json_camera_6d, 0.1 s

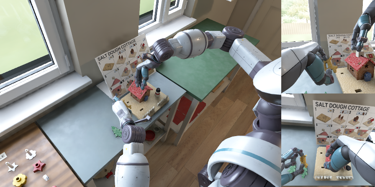R 2 -46 1024, -15 93 33, -47 -36 81, 21, tips 21 37 153, 30 78 154, 6 79 155. L -97 71 1015, -2 -6 100, 68 73 6, 23, tips 25 -28 134, 25 -87 135, 9 -55 79. Base. Camera 926, 6 -66 -75
{"right": {"position": [0.002, -0.046, 1.024], "rotation": [-0.872, 0.033, -0.489, -0.466, -0.365, 0.806], "gripper": 0.021, "thumb": [0.021, 0.037, 0.153], "index": [0.030, 0.078, 0.154], "middle": [0.006, 0.079, 0.155]}, "left": {"position": [-0.097, 0.071, 1.015], "rotation": [0.734, -0.679, -0.031, 0.679, 0.732, 0.057], "gripper": 0.023, "thumb": [0.025, -0.028, 0.134], "index": [0.025, -0.087, 0.135], "middle": [0.009, -0.055, 0.079]}, "base": [0.000, 0.000, 0.000]}

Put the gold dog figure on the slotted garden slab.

{"right": {"position": [-0.044, -0.024, 1.006], "rotation": [-0.907, -0.063, -0.417, -0.372, -0.345, 0.861], "gripper": 0.021, "thumb": [0.021, 0.037, 0.153], "index": [0.030, 0.079, 0.154], "middle": [0.005, 0.078, 0.154]}, "left": {"position": [-0.142, 0.102, 1.000], "rotation": [0.651, -0.755, -0.079, 0.756, 0.635, 0.157], "gripper": 0.008, "thumb": [0.025, -0.032, 0.132], "index": [0.026, -0.080, 0.133], "middle": [0.009, -0.055, 0.079]}, "base": [0.000, 0.000, 0.000]}
